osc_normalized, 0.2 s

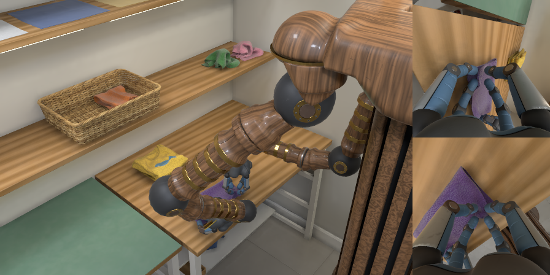R 566 -113 39, 5 0 -100, -100 7 -5, 28, tips 0 -24 179, 24 0 179, 0 24 179, -24 0 179. L 558 108 35, 79 0 -62, 44 71 56, 29, tips 0 24 179, 24 0 179, 0 -24 179, -24 0 179. Base. Camera -294 917 1196, 59 -59 -55, -72 -69 -3

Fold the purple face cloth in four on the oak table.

[-0.002, -0.010, 0.070, -0.001, 0.002, -0.028, 0.58, 0.000, -0.050, 0.001, 0.050, 0.000, 0.002, -0.001, 0.049, 0.003, -0.054, 0.001, 0.000, -0.069, 0.002, 0.010, -0.006, 0.017, 0.000, 0.60, 0.000, 0.035, -0.004, 0.031, 0.001, 0.000, -0.001, -0.038, 0.000, -0.036, 0.000, -0.001, 0.000, 0.000, 0.000]
